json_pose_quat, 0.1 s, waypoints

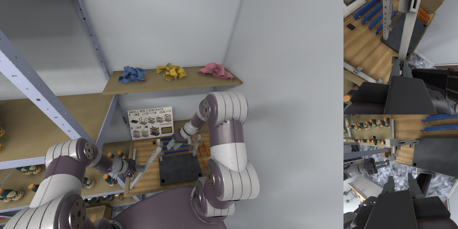R 356 -142 377, 6 55 -83, 6 -83 -55, 38. L 353 62 229, 1 -64 -76, -96 -23 18, 10. Base. Camera 21 -26 979, 68 -23 -69, -32 -95 0
{"right": {"position": [0.356, -0.142, 0.377], "rotation": [0.288, -0.957, -0.018, -0.036], "gripper": 0.038}, "left": {"position": [0.353, 0.062, 0.229], "rotation": [0.272, 0.755, -0.560, 0.208], "gripper": 0.010}, "base": [0.000, 0.000, 0.000]}

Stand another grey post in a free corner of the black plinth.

{"right": {"position": [0.348, -0.147, 0.375], "rotation": [0.308, -0.950, 0.038, -0.030]}, "left": {"position": [0.353, 0.045, 0.227], "rotation": [0.290, 0.699, -0.611, 0.231], "gripper": 0.000}, "base": [0.001, 0.000, 0.000]}
